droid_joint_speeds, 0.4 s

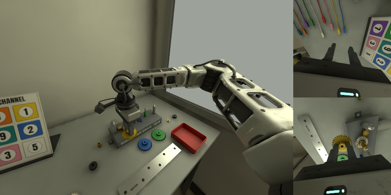R joints 104 33 -98 105 -79 87 -31, 417 -104 106, 0 -1 -100, 98 20 0, 26. L joints 141 71 -126 106 -72 98 110, 382 366 182, 0 1 -100, 98 -21 0, 40. Torso joints 312. Base. Camera 122 -40 414, 79 -39 -47, -44 -90 0

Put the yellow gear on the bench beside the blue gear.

[-0.27, -0.05, -0.18, 0.29, -0.35, -0.28, 0.35, 1.00, 0.00, 0.00, 0.00, 0.00, 0.00, 0.00, 0.00, 0.63, 0.000, 0.000, 0.000, 0.000]
